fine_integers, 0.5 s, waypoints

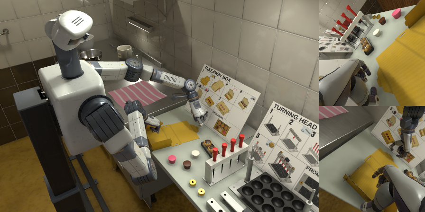R 384 93 35, -10 0 -99, 99 -1 -10, 51, tips 15 2 125, 15 91 125, 6 44 74, -9 40 66, -21 40 59. L 648 20 24, 14 -3 -99, 22 98 0, 20, tips 16 -23 106, 17 -72 107, 6 -44 74, -9 -40 66, -21 -39 59. Base. Camera -112 -909 953, 41 73 -55, 85 -52 -6
38363,9275,3473,-21799,-21591,1150,5092,1541,161,12465,1531,9134,12501,634,4372,7433,-948,4029,6566,-2125,3956,5922,64825,2026,2443,3288,29813,-259,2010,1639,-2256,10609,1669,-7163,10747,618,-4369,7432,-946,-4000,6580,-2132,-3898,5940,0,0,0

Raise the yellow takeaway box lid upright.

38431,9105,1349,-21802,-21592,1149,5086,1615,208,12469,1530,9114,12503,635,4373,7443,-951,4056,6554,-2090,3957,5851,64904,2124,-497,3281,29812,-263,2018,1637,-2237,10616,1642,-7189,10782,619,-4370,7442,-951,-3998,6588,-2118,-3899,5949,0,-8,-1
